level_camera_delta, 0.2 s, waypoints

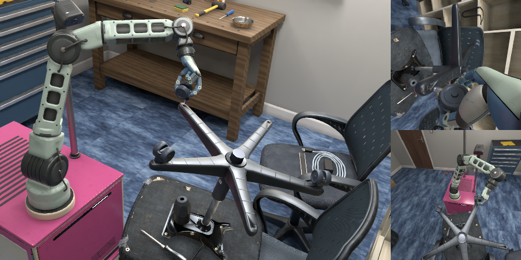R 9 717 1357, -41 75 -53, 90 24 -36, 47, tips 13 10 105, 19 69 105, 6 70 105, -9 36 47, -18 35 42. Camera 1864, 4 55 84, 100 -7 0

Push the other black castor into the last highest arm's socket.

R499494492514504494486t503537489i498482497m499481495r500500500l500500500
